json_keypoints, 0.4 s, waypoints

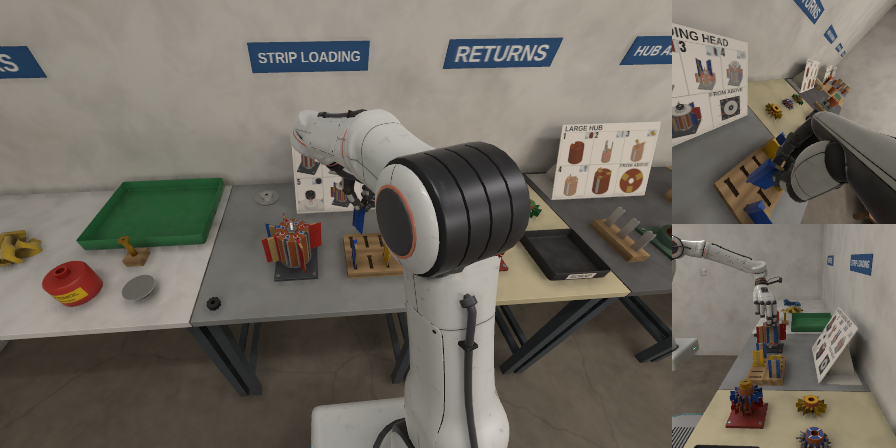R 646 18 229, 0 -3 -100, 31 -95 3, 0, tips 21 55 176, 33 78 178, 8 74 177, -14 58 82, -30 58 75. Base. Camera 24 150 756, 72 -6 -69, -9 -100 0
{"arm": {"points": [645.1, 22.3, 349.1, 642.4, 27.8, 228.9, 648.7, 8.8, 229.5], "thumb": [21.4, 54.8, 175.6], "index": [33.5, 77.6, 177.6], "middle": [8.4, 74.1, 177.1], "ring": [-13.7, 58.0, 82.5], "little": [-30.3, 58.1, 74.7]}, "base": [0.0, 0.0, 0.000]}

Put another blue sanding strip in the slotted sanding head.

{"arm": {"points": [622.8, 85.6, 380.8, 618.7, 89.0, 260.5, 630.3, 72.7, 261.3], "thumb": [23.6, 76.1, 168.0], "index": [30.8, 65.4, 172.8], "middle": [7.7, 64.2, 172.1], "ring": [-14.1, 60.3, 79.2], "little": [-30.6, 59.7, 72.7]}, "base": [-0.2, -0.1, 0.000]}
